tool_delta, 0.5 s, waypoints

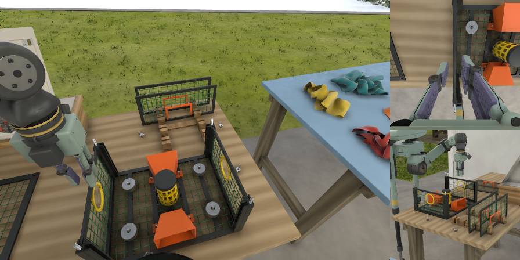R -243 351 221, 0 100 0, 97 0 25, 24. Base. Head -24 44. Camera 550, 0 69 72, 100 0 0

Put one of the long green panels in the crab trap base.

R500500499500500500500 B509500488 E499500
